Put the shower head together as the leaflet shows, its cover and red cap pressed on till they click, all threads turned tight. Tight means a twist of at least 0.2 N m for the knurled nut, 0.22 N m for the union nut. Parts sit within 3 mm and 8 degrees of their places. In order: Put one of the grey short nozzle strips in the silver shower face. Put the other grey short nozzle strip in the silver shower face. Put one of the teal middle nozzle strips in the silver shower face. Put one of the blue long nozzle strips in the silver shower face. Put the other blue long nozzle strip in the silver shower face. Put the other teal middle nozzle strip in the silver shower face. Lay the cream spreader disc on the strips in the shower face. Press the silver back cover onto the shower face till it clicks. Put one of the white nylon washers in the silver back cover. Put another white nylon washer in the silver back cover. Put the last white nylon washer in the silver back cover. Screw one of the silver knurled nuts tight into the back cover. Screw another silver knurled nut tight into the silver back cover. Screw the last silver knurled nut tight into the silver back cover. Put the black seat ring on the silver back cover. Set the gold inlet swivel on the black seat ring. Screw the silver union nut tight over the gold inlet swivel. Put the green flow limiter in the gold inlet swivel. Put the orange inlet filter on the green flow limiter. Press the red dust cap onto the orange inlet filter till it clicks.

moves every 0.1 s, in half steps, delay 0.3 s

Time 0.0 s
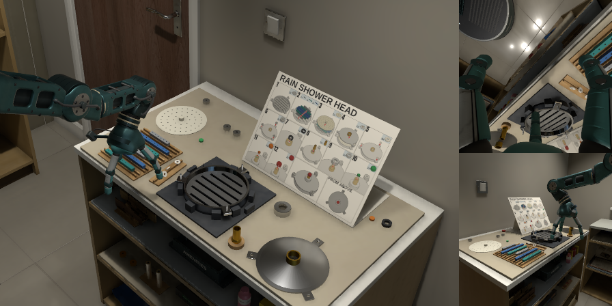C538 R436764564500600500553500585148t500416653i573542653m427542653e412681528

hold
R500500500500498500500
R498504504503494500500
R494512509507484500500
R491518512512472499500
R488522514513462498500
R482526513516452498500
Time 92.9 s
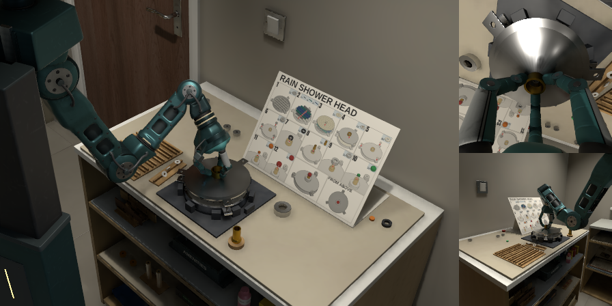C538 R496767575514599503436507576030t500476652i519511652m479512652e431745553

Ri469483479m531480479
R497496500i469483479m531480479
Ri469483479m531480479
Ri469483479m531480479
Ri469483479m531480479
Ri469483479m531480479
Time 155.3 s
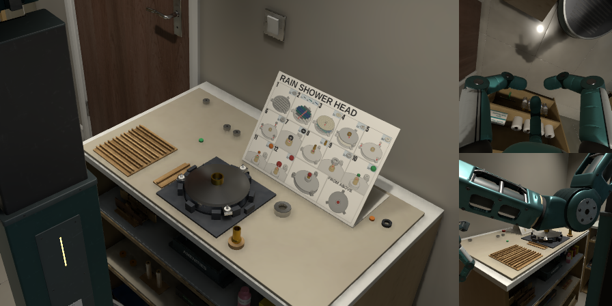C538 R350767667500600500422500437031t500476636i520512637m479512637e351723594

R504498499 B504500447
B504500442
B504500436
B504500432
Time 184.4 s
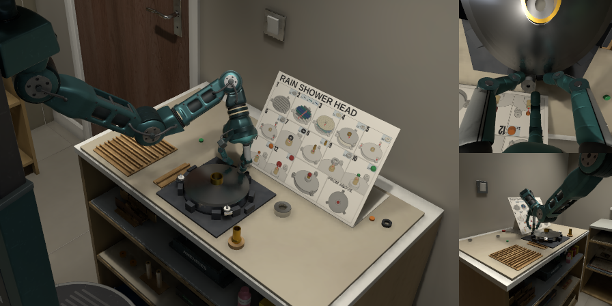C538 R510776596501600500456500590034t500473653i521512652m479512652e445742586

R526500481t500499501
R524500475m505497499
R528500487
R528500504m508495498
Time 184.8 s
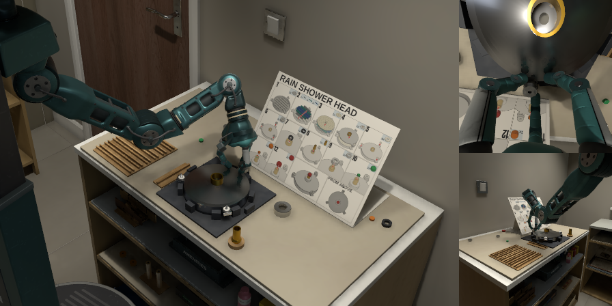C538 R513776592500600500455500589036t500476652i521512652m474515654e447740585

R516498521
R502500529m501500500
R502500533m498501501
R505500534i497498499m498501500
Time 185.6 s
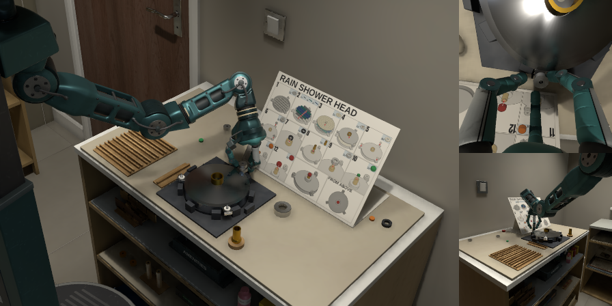C538 R518776598500600500455500590034t500475653i523513653m479512652e451734588

R470500487t500502499i501501500
R468500491t500504498
R477502482t500505498
R492502473t500505498
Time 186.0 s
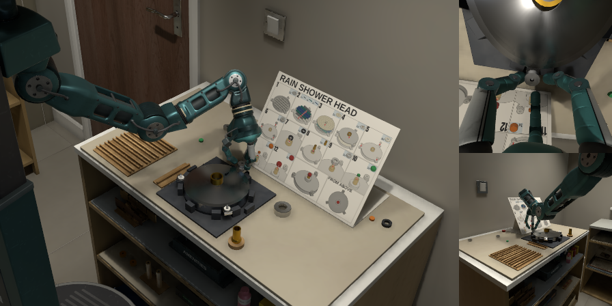C538 R514776597501600500456500590034t500472654i520512652m479512652e447739588

R509500476
R522500483t500499501
R526500481t500499501
R526500475m504498499
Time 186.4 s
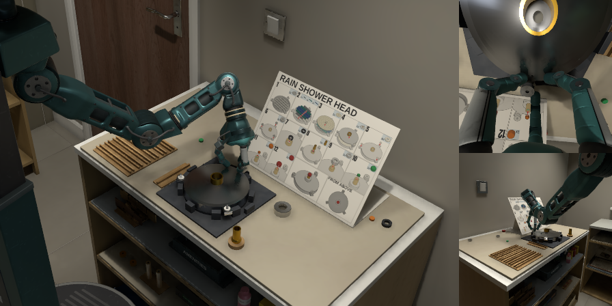C538 R510776594500600500455500589033t500476652i521512652m477513653e446742585

R529500486m506496499
R530500503m508496498
R514498519
R502498529m501500500
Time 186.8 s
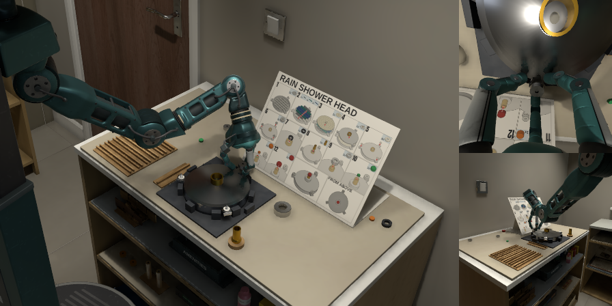C538 R515776590500600500455500589036t500476653i521512652m474515654e449738584

R501500534m498501500
R506500535i497498500
R496500531i494497499
R480500523i493496498
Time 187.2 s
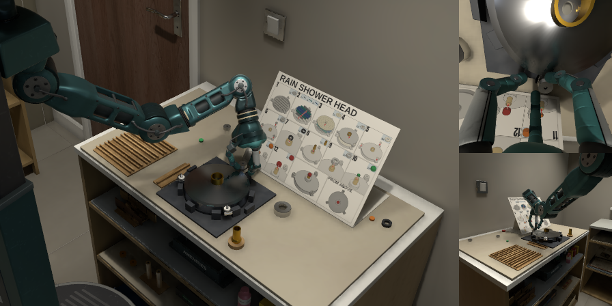C538 R518776593500600500456500590034t500476653i525515653m480511652e451735587

R472500503i496498499
R473500488i499500500
R470502487i501501500
R471500492t500504498
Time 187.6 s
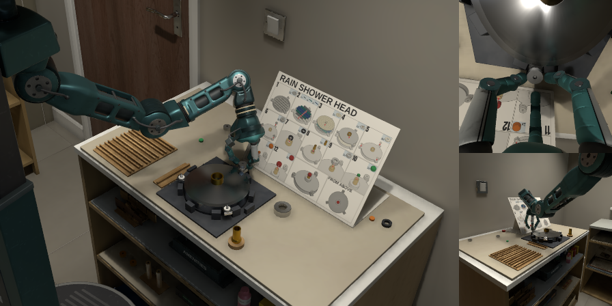C538 R516776599501600500455500590034t500474653i521512652m478512652e449736589

R478500484t500505498
R492500473t500506498
R509500476t500502499
R521500482t500499500m501499500
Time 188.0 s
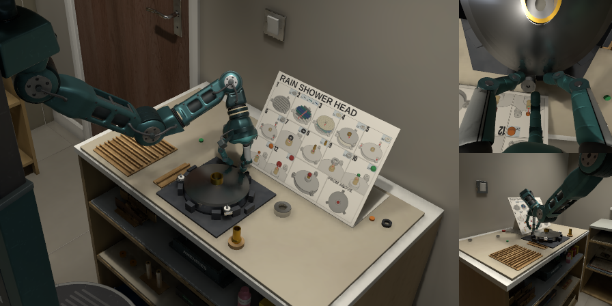C538 R511776596501600500456500590034t500473653i521512652m478512652e445742586

R526500478t500498501
R526500475m504497499
R528502487m507496498
R530500500m509495497
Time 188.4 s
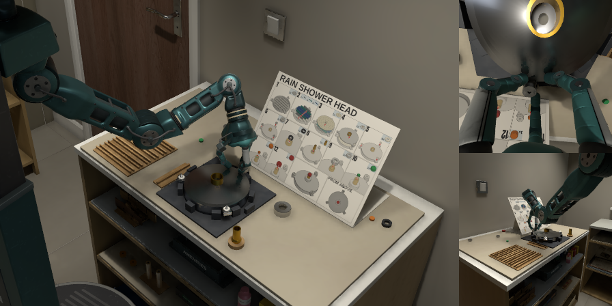C538 R513776592500600500455500589037t500476652i521512652m473515654e447740584

R519498508m505497499
Rm501500500
Rm498501501
R501500504i498499500
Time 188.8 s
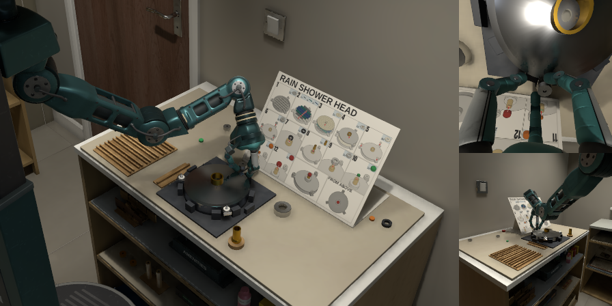C538 R518776590500600500456500590033t500475653i522513652m480512652e451736584

R500500507
R498500517i497498500
R496500528
R502500533i496498499
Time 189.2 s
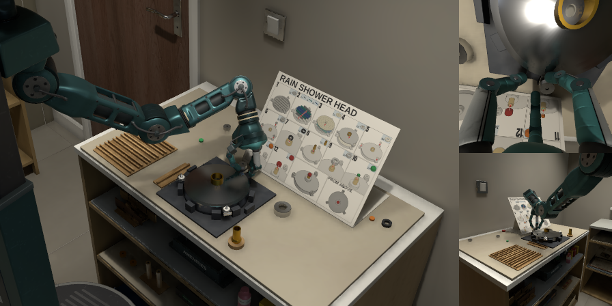C538 R518776591500600500456500590034t500475653i523513653m479512652e451736585

R506500528500494500500i495497498
R494498512502462499500i493496497
R478498491502428499500i491495497
R480498483500408500500i493496497
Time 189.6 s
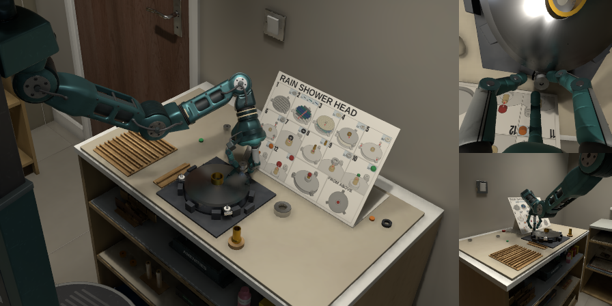C538 R518776596500600500454500589036t500475653i526515654m479512653e451734587

R489498488500400500500
R496500495500396500500i502501501
R502500499500396500500
R502500499502428499500i504502502
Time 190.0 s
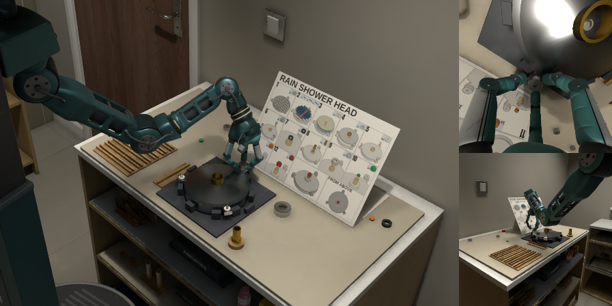C538 R515776595500600500410500543030t500475653i518510651m479512653e443746581

R500500500502470499500
R498500501i501501500
hold
hold
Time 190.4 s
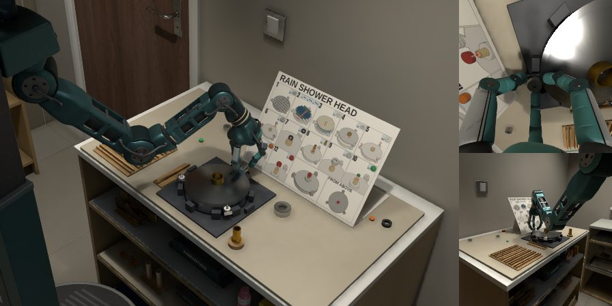C538 R515776594500600500400500492032t500475653i521512653m479512653e441749576

hold
Rt500504500i496498500m504498500
Rt500505500m505497500
Rt500505500i496497500
Rt500505500i495497500m505497500
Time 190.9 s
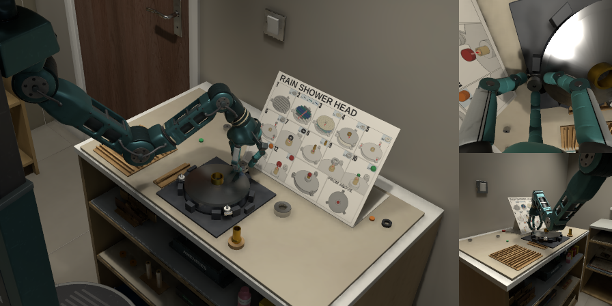C538 R515776594500600500400500492029t500477653i520511653m480511653e441749576

Rt500500499m500500499
Rt500500499i495497500m500500499
Rt500503499i498499499m504498499
Rt500518492i482489488m522488488
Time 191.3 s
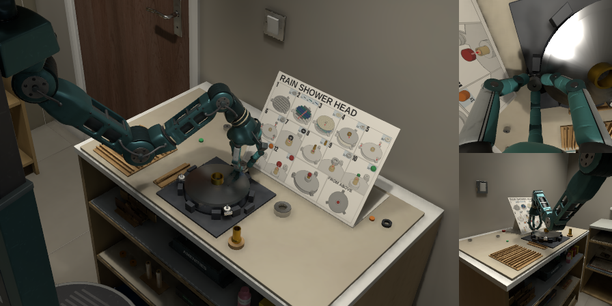C538 R515776595500600500400500492023t500479653i516509653m482510653e441749576

Rt500528486i471483478m533481478
Rt500528484i470483477m532481476
Rt500529482i468482474m534480473
Rt500533479i466480470m536479469
Rt500535476i463478465m539477464
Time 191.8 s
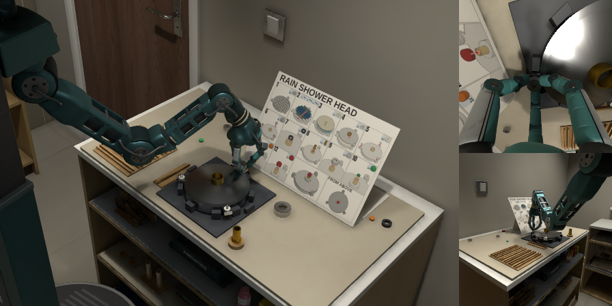C538 R515776595500600500400500492018t500481652i513508652m485509652e441749576

Rm540477463
Rt500535476m539477464
Rm539477464
hold
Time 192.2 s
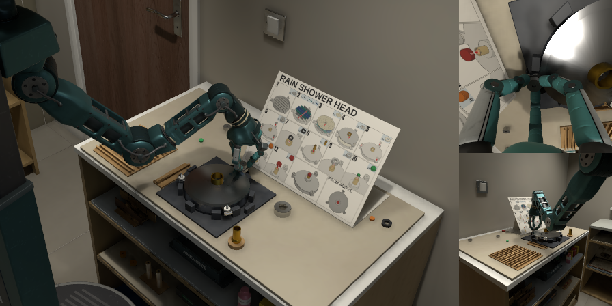C538 R515776595500600500400500492017t500481652i513507651m485509652e441749576

R500498500500522500500
R500498500500552500500
R498498501500570500500t500535477m539477465
R498498501498574501500t500530482i468481474m533479473
R498498501498574501500t500527485i471483478m530481477
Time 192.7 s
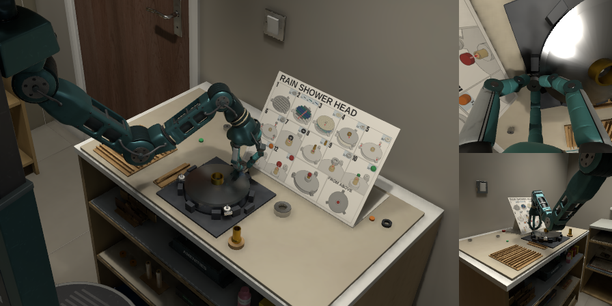C538 R514776595500600501401500517017t500481652i513507651m485509652e441749578

R498498501500574500500t500531481i468481473m534479472
R500498500500552500500t500534478i465479468m537477467
R500498500498522501500t500536476i463478465m539476464
Ri463478465m539476464
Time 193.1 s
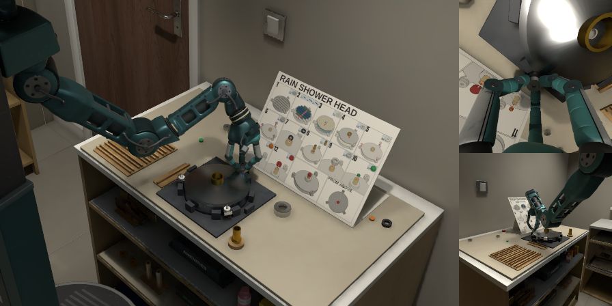C538 R514776595500600500424500565018t500481652i513507651m485509652e444745583

Ri463478465m539476464
R500498500500502500500i463478465m539476464
R500498500500518500500i463478465m539476464
R500498500500540500500i463477465m538476464
R500498500500552500500i463477465m538476464
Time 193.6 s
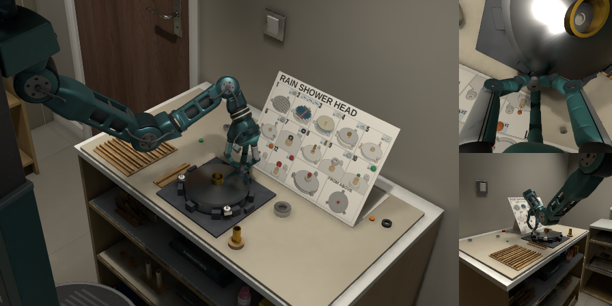C538 R514776595500600500427500568017t500481652i513507651m485509652e445743584

R498498501500556500500i463477465m538476464
R498498501500556500500i463477465m538476464
R498498501500556500500i464477465m538476464
R498498501500540500500i464477465m538476464
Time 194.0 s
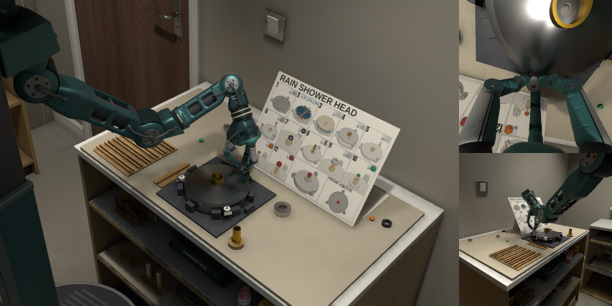C538 R515776595500600500454500589017t500481652i513507651m485509652e448738587

R500498500500518500500i464477465m538475464
Ri464477465m538475464
Ri463477465m538475464
Rt500533479i466479469m535477469
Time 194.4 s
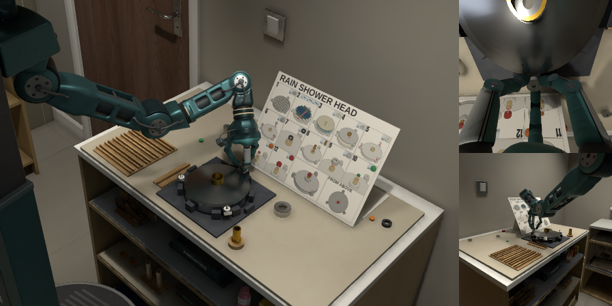C538 R515776595500600499480501598017t500481652i513507651m485509652e451733588

Rt500516492i483489489m518488489
R498498501t500499500i499500500m500500501
Rt500499500i501500500m499500500
Rt500499500i501501500m499501500
R500500500501502502500t500499499i501501499m499501499
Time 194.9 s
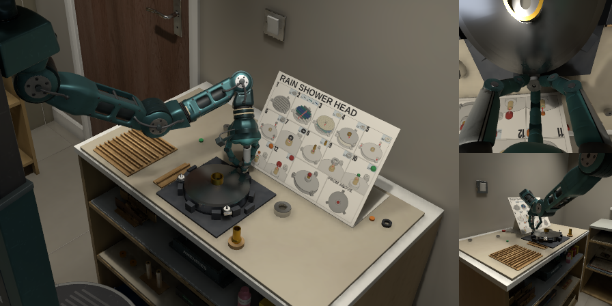C538 R515776595500600500480501598020t500479652i513508652m484509652e451733588

Rt500498499i503502499m497501499
Rt500497499i507504500m496503499
Rt500497500m496502500
Rt500499500i504502501
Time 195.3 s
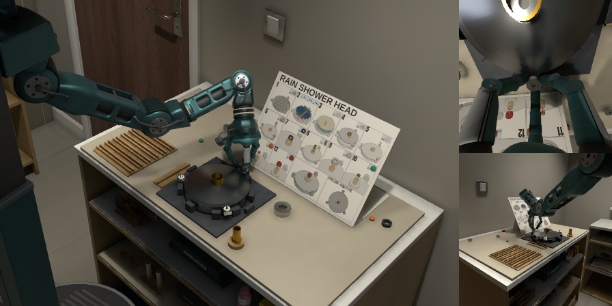C538 R515776595500600500481500598024t500477653i515509652m482510652e452733588

hold
R499500498500472500500t500501500
R499502498500432500500
R499502498500408500500
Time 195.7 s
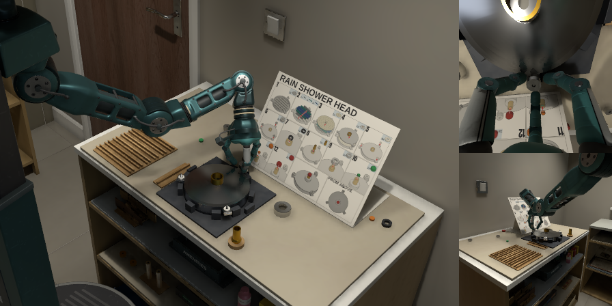C538 R515776595500600500481500598033t500474652i521512652m479512652e452733588

R499500498500404500500
R500498497500404500500
R500500497502404499500
R500500497502404499500
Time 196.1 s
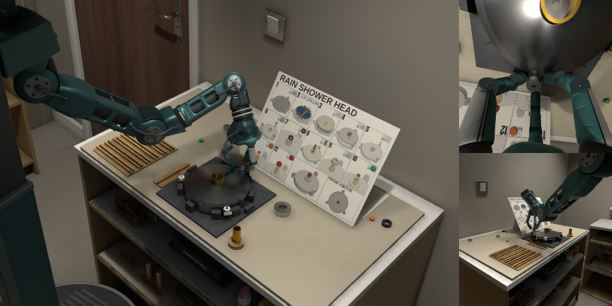C538 R515776595499600500435499576033t500475652i521512652m479512652e445743584

R500500497500404500500
R500498497499434498500
R499500498502474499500
hold
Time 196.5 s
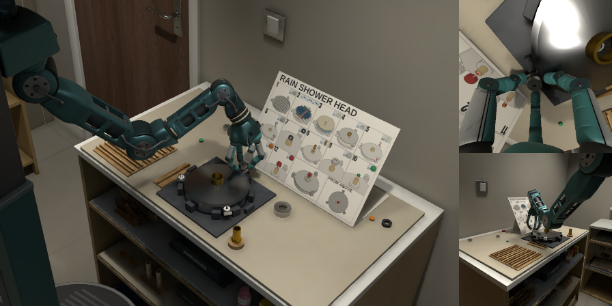C538 R515776595499600500401499513033t500475652i521512652m479512652e442749578

R500500500500500500500
hold
hold
Rt500504500i496498500m504498500
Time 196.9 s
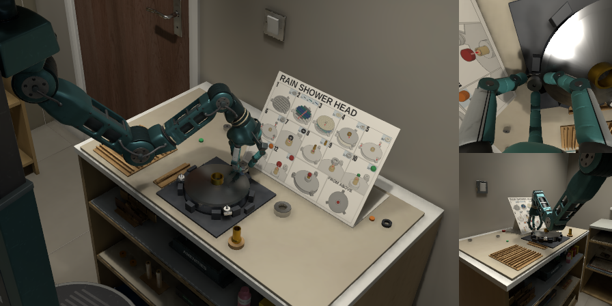C538 R515776595500600500400500492033t500475652i521512652m479512652e441749576

hold
Rt500504500i496498500
Rt500499500i496498500m504498500
Ri496498500m504498500
Ri496498500
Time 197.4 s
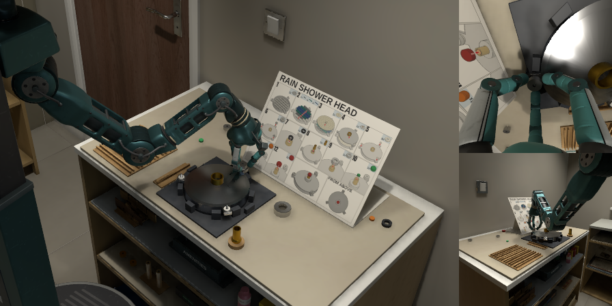C538 R515776595500600500400500492026t500478652i518510652m482511652e441749577

Rt500501500i498499499m502499499
Rt500512495i485492491m515491491
Rt500521490i475485482m526485483
Rt500525487i470482477m531482477
Rt500523487
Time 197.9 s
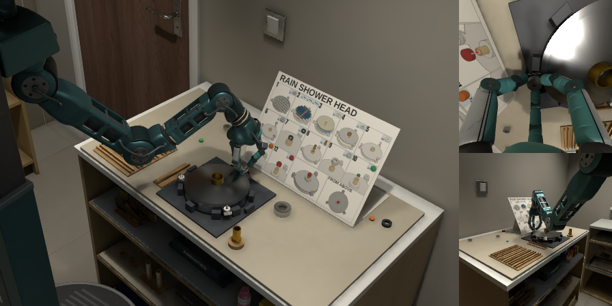C538 R515776595500600500400500492021t500479652i515509652m484509652e441749577

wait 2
R500498500500530500500
R498498501500562500500t500522488
R498498501500574500500t500524487i469482476m532482476
R500498503500574500500t500526484i466481471m536480470
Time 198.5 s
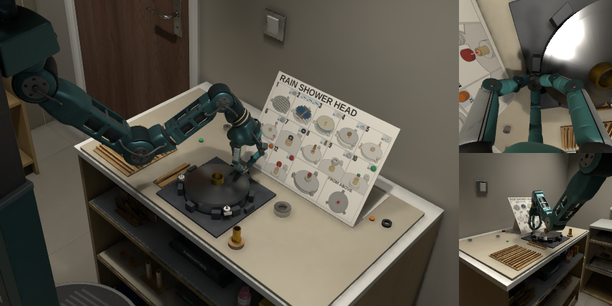C538 R515776595500600500400500501018t500481651i514508651m485509651e441749577

R502498503499574498500t500530481i464480468m538479466
R503498500499570498500t500533479i464480467m537479466
R503498498500546500500m535480468
Rt500534478
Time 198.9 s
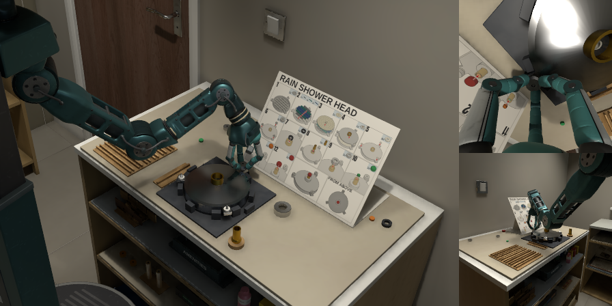C538 R514776595500600500411500546017t500479651i512507651m487507651e443746582

R502498496500506500500
hold
Rt500527485i471483477m528484478
Rt500510496i489494494m511494494
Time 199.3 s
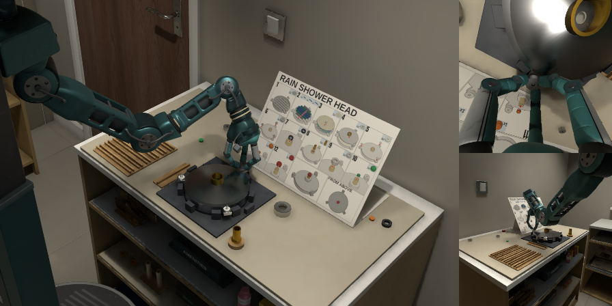C538 R514776595500600500426500567016t500479652i512507651m488507650e445743584

Rt500499500i500500501m499500500
Rt500499500i501500500
Rt500499500i501501500m499500500
Rt500498500i501501499m500500499
Rm500500499
